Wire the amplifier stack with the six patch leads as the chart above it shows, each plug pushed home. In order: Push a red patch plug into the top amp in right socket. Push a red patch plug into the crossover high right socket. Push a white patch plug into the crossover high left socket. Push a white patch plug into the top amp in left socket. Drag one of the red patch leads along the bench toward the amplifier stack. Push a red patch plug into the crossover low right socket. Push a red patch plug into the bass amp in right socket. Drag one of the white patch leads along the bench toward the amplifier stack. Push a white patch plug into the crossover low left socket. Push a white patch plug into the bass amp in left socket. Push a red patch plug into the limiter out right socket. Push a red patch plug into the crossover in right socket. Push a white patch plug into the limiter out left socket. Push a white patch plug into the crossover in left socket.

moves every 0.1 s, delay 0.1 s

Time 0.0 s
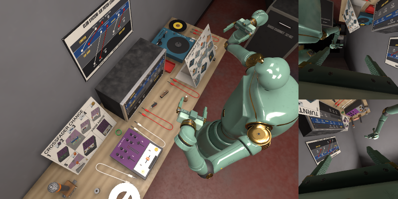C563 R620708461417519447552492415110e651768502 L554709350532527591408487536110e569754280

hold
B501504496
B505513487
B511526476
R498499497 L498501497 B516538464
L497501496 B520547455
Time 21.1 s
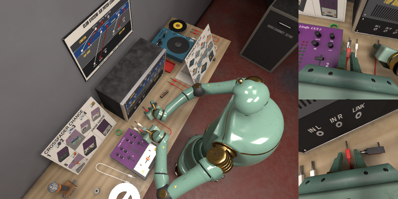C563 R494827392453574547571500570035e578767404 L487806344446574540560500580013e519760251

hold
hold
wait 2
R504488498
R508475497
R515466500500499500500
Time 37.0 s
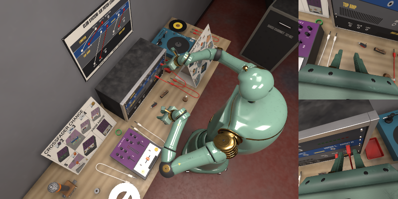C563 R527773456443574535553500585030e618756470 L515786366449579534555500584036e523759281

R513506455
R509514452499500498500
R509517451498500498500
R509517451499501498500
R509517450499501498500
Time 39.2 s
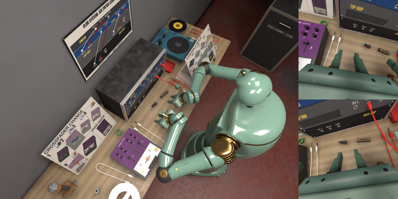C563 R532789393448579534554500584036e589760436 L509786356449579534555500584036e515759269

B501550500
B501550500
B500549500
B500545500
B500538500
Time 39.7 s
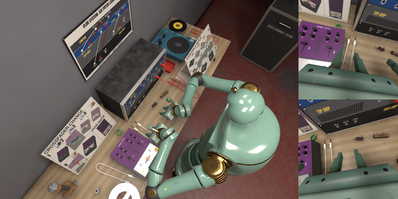C563 R516789369448579534555500584036e575760415 L493786332449579534555500584036e501759247

B500530500
B500520500
B500510500
hold
hold
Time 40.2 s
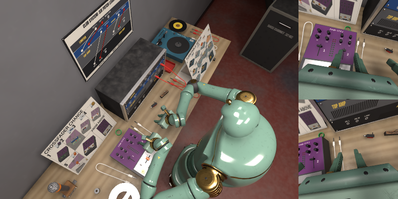C563 R511789361448579534555499584036e570760407 L488786324449579534555500584036e496759239

hold
hold
hold
hold
R493508497500500501500 L496501496501497501500
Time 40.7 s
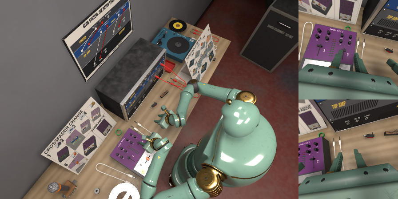C563 R511789361448579534555500584036e570760407 L488786324449579534555500584036e496759239

R485519493501501502500 L490503491501493502500
R477528489502501502500 L484505487501490503500
R472533488502501503500 L482505485502488504500
R471536490502501504500 L485504487502489503500
R472535492 L489503491501492502500
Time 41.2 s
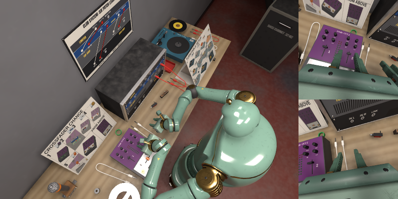C563 R501802357447576537556499583036e568768397 L482788319440576527541500591036e498760236

R477529498501499502500 L494501495501496502500
R483520503500499502500
R491511504 L501500500500500500500
L501500500
hold
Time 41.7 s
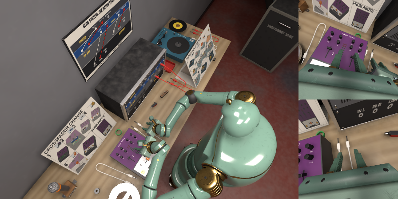C563 R492814357445574538557500582036e567770393 L480789317438574524536500593036e498760235

R501500500
hold
hold
R495506503
R489512506
R485517510e496498495
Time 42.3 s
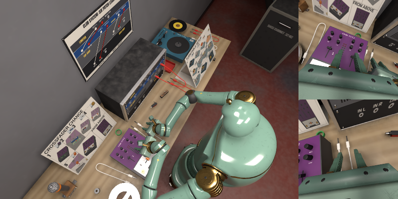C563 R490816358445574538556500583036e567770392 L480789317438574524536500593036e498760235

R483519512500501500500e496497494
R484517511
R488512508
R493508505
R495505503
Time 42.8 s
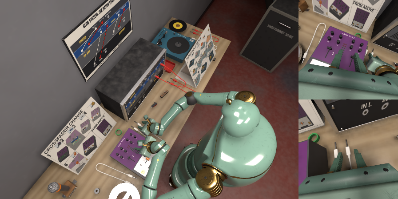C563 R482824363446575538558500582036e565769389 L479789317438574524536500593036e498760235

R497504502
R498504501
R499504501
R499504501
hold
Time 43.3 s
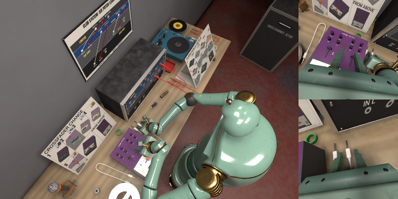C563 R481827364445574538557500582036e565770388 L480789317438574524536500593036e498760235

R500502501500500500464
hold
hold
hold
hold
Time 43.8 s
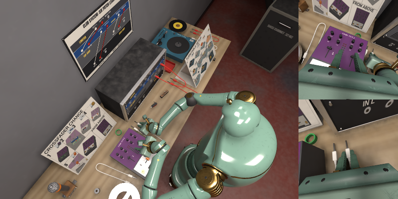C563 R481827364445574539557500582013e565770388 L480789317438574524536500593036e498760235

hold
R507491501499499500500
R516481504499498500500 L500501502
R527477513500496500500e514495537 L504505512500497500500
R535481522501494500500e522494546 L508512524500494500500
R539486529500493500500e530495550 L511518536500492501500
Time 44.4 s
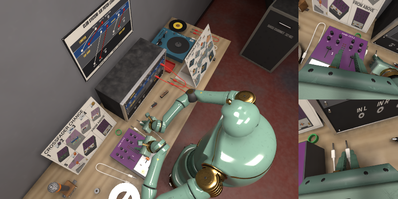C563 R491819369442574535552500585013e572769403 L481792322437575522532500595036e497763242

R541491532500492500500e536494549 L513523543500490501500
R542493533501491499500e540492547 L515524545500489500500
R542493533501491499500e543489544 L515524546500490500500
R541493532500491500500e547487540 L514525545500490500500
R540493531500491500500e549485536 L511525542501491501500
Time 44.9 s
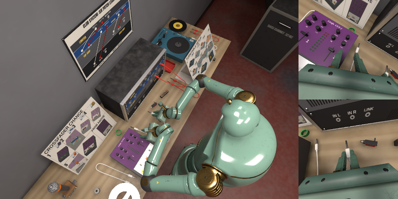C563 R511815384438574526539500592013e593764427 L487804343434575510516500599036e501775274

R534494526500492500500e543486527 L501524530501494501500
R525496518500494500500 L492521515500497500500
R513497509 L491513505
hold
hold
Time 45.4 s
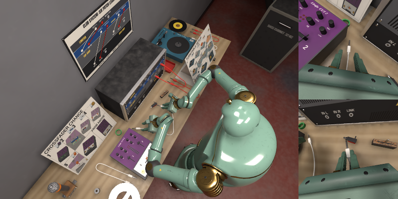C563 R524813394436574519529501596013e608760436 L486814354433574504507501600036e504777283

hold
hold
hold
L500500499
R501500500
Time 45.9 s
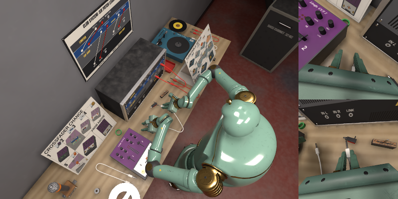C563 R524813394436574520530501595013e608760436 L486814354433574505507500600036e504777283

hold
hold
hold
L514500502500504500500
L530500504500509500500e503504500
L544500506500514500500e505506502
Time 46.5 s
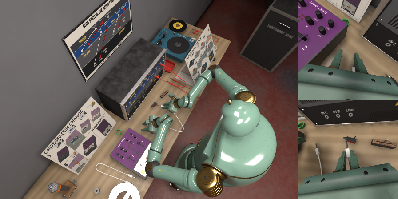C563 R524813394436574520530501595013e608760436 L490814355434575507511500599036e505778283

L549499507500516500500e507508504
L543500506500514500500
L533500505500510500500
L518500503500505500500
L506500501500502500500
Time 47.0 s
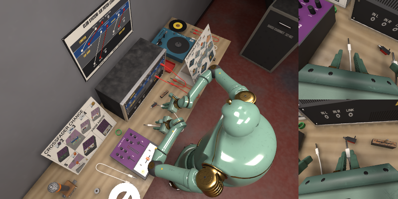C563 R524813394436574520530501595013e608760436 L510814358437574523534500594036e508782285

hold
hold
L495505502
L489512505
L484517507500501500500
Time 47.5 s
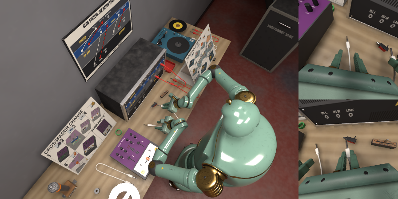C563 R524813394436574520530501595013e608760436 L509816359437574523535500594036e508781285

L481519508
L483516507
L487512505
L492507503
L495505501
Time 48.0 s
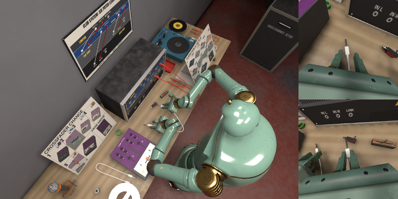C563 R524813394436574520530501595013e608760436 L501824362437574523535500594036e506779285

L496505501
L498505501
L499504501
L499503500
hold
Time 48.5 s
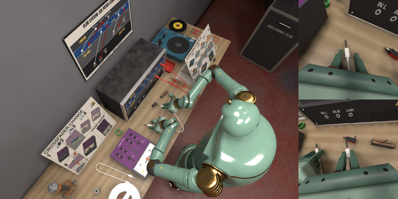C563 R524813394436574520530501595013e608760436 L500827363437574524535500593035e506779285

hold
L499502500500500500464
hold
hold
hold
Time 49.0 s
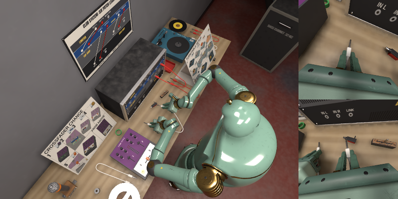C563 R524813394436574520530501595013e608760436 L500827363437574524536500593013e506779284

hold
hold
R502489498500501499500 L501489498e496494500
R504477495500503499500 L503475496e494491499
R505464491500505499500 L505460493499502499500e492490497
R507458489499507498500 L507454489499503499500e491489495
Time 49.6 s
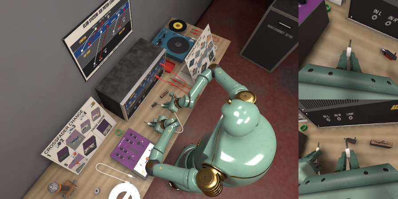C563 R525805392437575522533500594013e606756436 L501817362438575525537500593013e504776284

R507455489499508498500 L506450487499503499500e489486494
R508454489499507498500 L506449485499504499500e489482495
R508454488499507498500 L506448484499504499500e487477496
R508454488499507498500 L507448484499505499500e482462498
R508454489499507498500 L506447484498505498500e476440498
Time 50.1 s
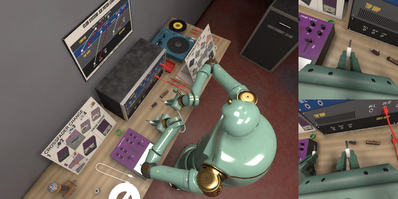C563 R530781387443577528545501589013e596741435 L504791354442576529545499589013e496764281

R507456489499507498500 L506447484498505498500e478430495
R506464491499506498500 L506448484498504498500e485429491
R505473493500504498500 L506450484498504498500e492441489
R503486496500502499500 L505458487499504499500e497458489
R501495499 L504469490499503499500e499471491
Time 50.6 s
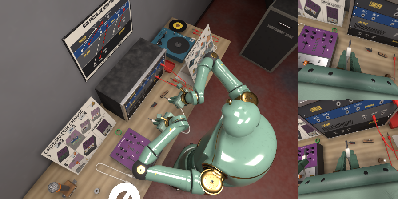C563 R532764383448579533553500585013e591723431 L507765346447578533552500585013e489733276

L502483494
L501493498
L501498500
hold
hold
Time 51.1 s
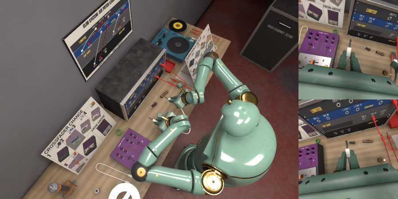C563 R532764383448579533553500585013e591723431 L508760345448579533553500585013e489728275

B500494500
B499482500
B499470500
B498461500
B498454500
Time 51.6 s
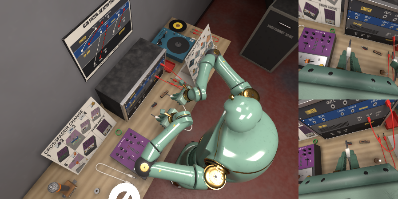C563 R539764393448579533553500585013e597723441 L514760354448579533553500585013e496728284

B498453500
B498456500
B498463500
B499472500
B500485500
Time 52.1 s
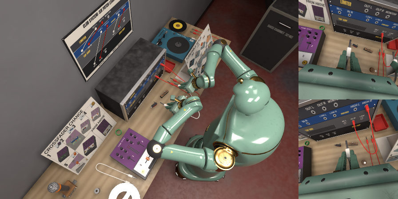C563 R551764410447579532553501585013e609723458 L527760372448579532553500585013e508728301

hold
hold
hold
hold
hold
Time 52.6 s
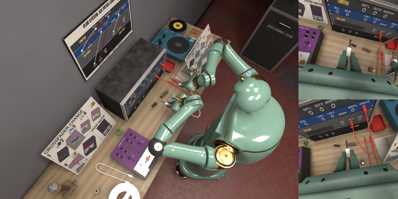C563 R552764411448579533553500585013e610723459 L527760373448579533553500585013e509728302

hold
hold
hold
hold
R497501514 L499501513
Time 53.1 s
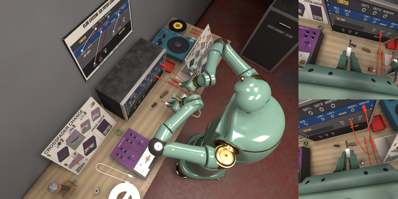C563 R551764411448579533553500585013e610723459 L527760373448579533553500585013e509728302

R493502528501500501500 L497503528501500501500
R489504543501500502500 L495504543501500502500
R487505550502500503500 L494504551502500503500e510521538
R487505554502500503500 L493505554502501503500e514525541
R487504554502500503500 L493505554502501503500e516525538
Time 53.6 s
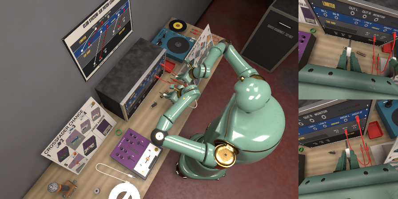C563 R544767436445577534553500585013e624735467 L523763398446577533553501585013e513736320

R487504553502500503500 L494504553502501503500e519521537
R487504551502500503500 L494504553503501503500e522518536
R489503542502500502500 L494507552503501503500e524515535
R492501532502500502500 L493511550
R496500517 L493525538502501502500
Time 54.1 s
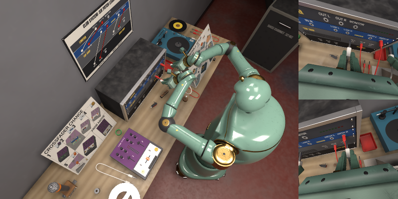C563 R539769457443574536553500585013e633741469 L520768423444575535553501585013e525744339

L494538524502501502500
L494548512
L495549505
R500500499 L496543502
L497531501
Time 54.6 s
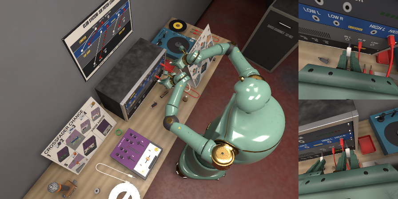C563 R538769458443574536553500585013e634742469 L517791430442573536553500585013e530756341

L498517500
L500505500
hold
hold
hold
L495499498
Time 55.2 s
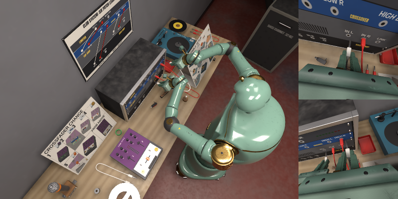C563 R538769458443574536553500585013e634742469 L516795431443573536554500584013e530758341

L490499497
L488499499
L489499502
L490499505
L491499506
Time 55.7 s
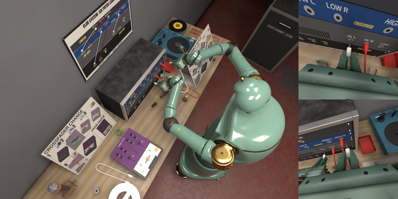C563 R538769458443574536553500585013e634742469 L511795431442573536554500584013e530757341

L491500506
L491500506
L488500507e501493504
L487500507
L485501509
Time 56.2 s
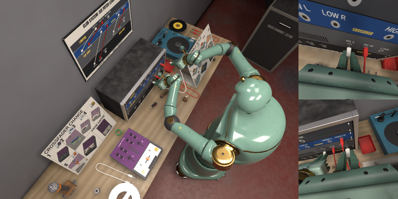C563 R539769457442573536553500585013e634742469 L508795433444574536554500584013e531754343

L484501509
L488501507
hold
hold
hold
L496501501
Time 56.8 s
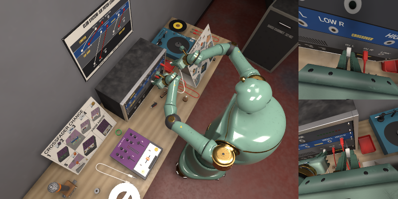C563 R539769457443573536553500585013e634742469 L506795434444575535553500585013e532754344

L500501499
L501501498
hold
hold
L501501499500500501500
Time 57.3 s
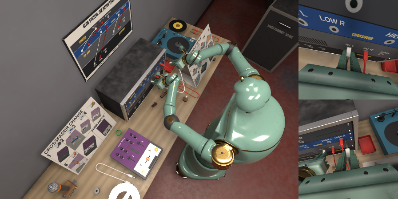C563 R538769458443574536553500585013e634742469 L506795434443573537554500584013e531755343

hold
hold
L501500499500500500517
hold
hold
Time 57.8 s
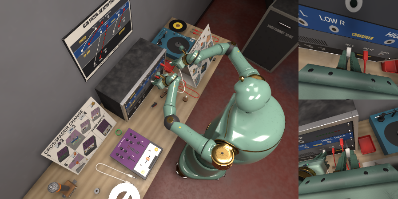C563 R538769458443574536553500585013e634742469 L506795434443573537554500584030e531755343

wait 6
L501499500
hold
hold
L500499500
hold
L502498499
L509490494
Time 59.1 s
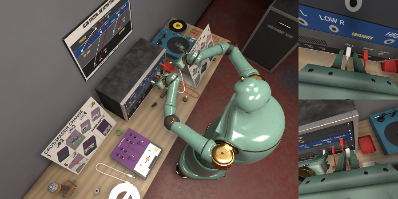C563 R538769458443574536553500585013e634742469 L507794434443573537554500584030e531755343

L516481487
L523475478499501500500e487495487
R499500497 L527473470499502499503e484494483
R494504487 L528474464499502498500
R488510475 L528476461498503498500
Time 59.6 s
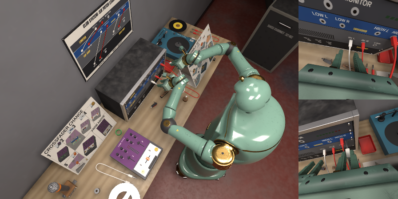C563 R537771454443574536553500585013e632742469 L520781420445574538557500582033e524753335

R481515465 L528477459498503498500
R477517462 L527478460498503498503e486483484
R475512476 L522481467498502498500e488480487
R476507492 L517486475498501498500
R485502501 L510493486498501499500
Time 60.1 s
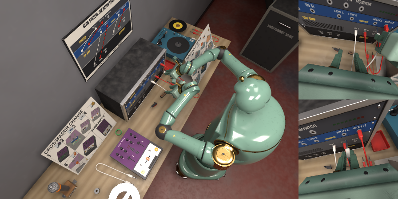C563 R525777442443574536553500585013e616746463 L531771403449576540561499579036e517746327

hold
hold
hold
hold
hold
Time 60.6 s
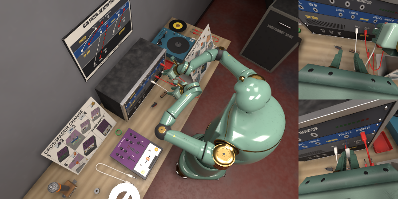C563 R524777443443573536553500585013e616746462 L532771403449577539561500579036e517745327

R497500504
R493501508
R491501509
R490500508
R490499507
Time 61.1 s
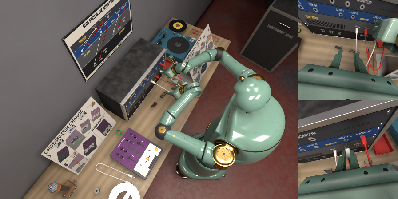C563 R521777446443574536553500585013e615746462 L532771403449577539561500579036e517745327

R489500507
R489500507 L500499500
R489500507
R488500508
R486501510
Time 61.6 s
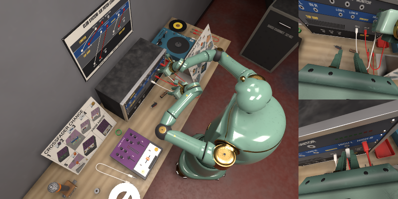C563 R516777449443574535553500585013e612746460 L532771403449577539561500579036e517745327

R490501507
hold
hold
hold
hold
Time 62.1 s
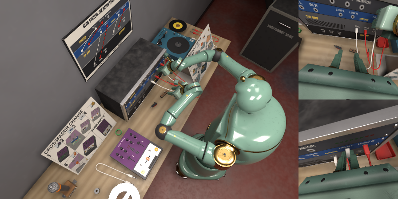C563 R515777450444575535553500585013e611746460 L532771402449577539561500579036e517745327

R498501501
R502500499
R503500498
hold
hold
hold
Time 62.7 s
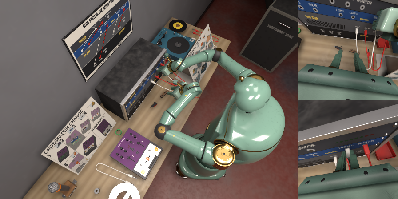C563 R515778450442573536553500585013e612747460 L531771403449577539561500579036e517745327

R502500498500500500517
R501499499
hold
hold
hold
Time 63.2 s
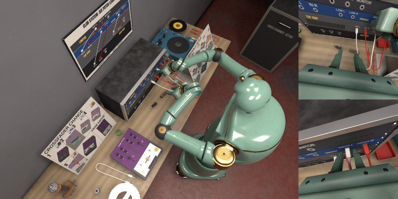C563 R515777450442573536553500585030e612747460 L532771403449577539561500579036e517745327

hold
hold
R509491494 L495501489500499500500
R518482489500499500500 L488503478
R528478486500494500500 L481504467500499500500
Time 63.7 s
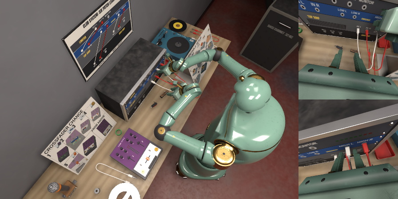C563 R519774448442573536553500585030e614745462 L529772399449577539560500580036e515745322

R535481485500489500497 L477506460500498500500e486511457
R538487488500485501500 L477506458e488513453
R538492490500483501500 L476506458500498499500
R538494490501482500500 L475506457500498500500
R537494489501482500500 L475507457500498500500
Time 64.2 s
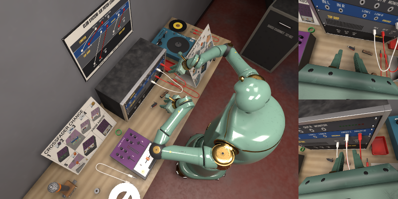C563 R538767441433572519528500596027e634743469 L517775376448576538558500581036e509751296

R537495489500482501500 L475507457500498500500
R538496490500482501497 L475507457499498500500
R538499490500481500497 L475506457499498500500
R537503490500481500500 L475506457500498500500
R537508491501482500500 L476507457500498500500
